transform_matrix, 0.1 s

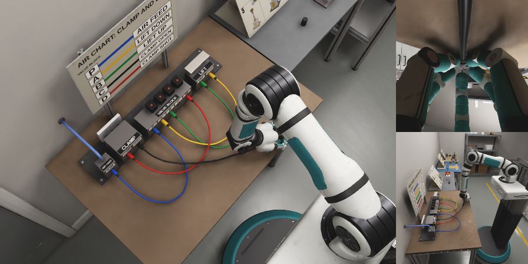R 377 -246 872, -32 -66 -68, 28 -75 59, 18, tips 0 -16 146, 18 -3 146, 11 14 147, -10 14 147, -17 -5 147. Base. Camera 240 367 2264, 25 -28 -93, -75 -66 0
matrix: 0.906 0.282 -0.317 0.377 0.005 -0.754 -0.657 -0.246 -0.424 0.593 -0.684 0.872; gripper: 0.018; thumb: 0.000 -0.016 0.146; index: 0.018 -0.003 0.146; middle: 0.011 0.014 0.147; ring: -0.010 0.014 0.147; little: -0.017 -0.005 0.147
base: 0.000 0.000 0.000

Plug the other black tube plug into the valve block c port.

matrix: 0.905 0.283 -0.318 0.377 0.006 -0.755 -0.656 -0.247 -0.426 0.592 -0.684 0.872; gripper: 0.003; thumb: 0.000 -0.009 0.142; index: 0.007 -0.002 0.140; middle: 0.004 0.005 0.140; ring: -0.003 0.005 0.140; little: -0.006 -0.002 0.140
